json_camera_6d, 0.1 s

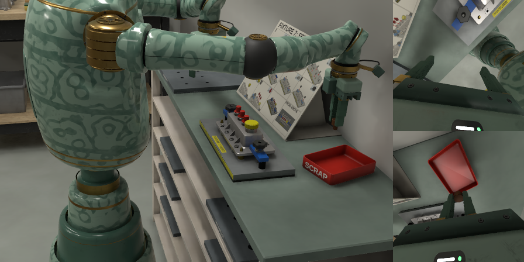R 359 -30 1366, -3 91 42, 23 42 -88, 21. L 31 -190 1646, -4 91 42, -73 26 -63, 110. Base. Camera 691, 3 -91 -42
{"right": {"position": [0.359, -0.030, 1.366], "rotation": [0.972, -0.067, 0.224, 0.232, 0.418, -0.879], "gripper": 0.021}, "left": {"position": [0.031, -0.190, 1.646], "rotation": [0.679, 0.332, -0.654, -0.733, 0.256, -0.630], "gripper": 0.110}, "base": [0.000, 0.000, 0.000]}

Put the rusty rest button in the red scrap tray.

{"right": {"position": [0.368, -0.029, 1.363], "rotation": [0.973, -0.079, 0.219, 0.232, 0.410, -0.882], "gripper": 0.000}, "left": {"position": [0.031, -0.190, 1.646], "rotation": [0.679, 0.332, -0.655, -0.733, 0.256, -0.631], "gripper": 0.110}, "base": [0.000, 0.000, 0.000]}
